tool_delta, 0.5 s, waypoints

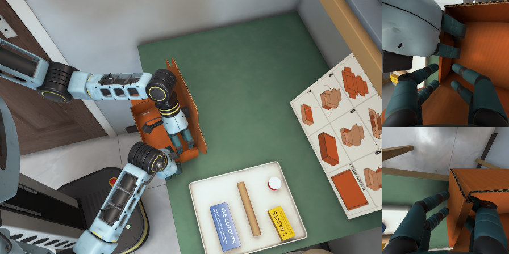R -93 874 276, 21 96 20, -41 -10 91, 6, tips 18 1 129, 19 24 130, -19 22 130, -19 1 130. L -60 808 328, 18 91 -36, -41 41 81, 24, tips 19 20 131, 19 -20 131, -19 -20 131, -19 20 131. Base. Camera 901, -4 90 43, 100 4 0

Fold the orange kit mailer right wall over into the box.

R500500500500500500494t500503499i500496499m500492498r500507496 L501512523500500499501t500500500i500500500m500500500r500500500 B500500500
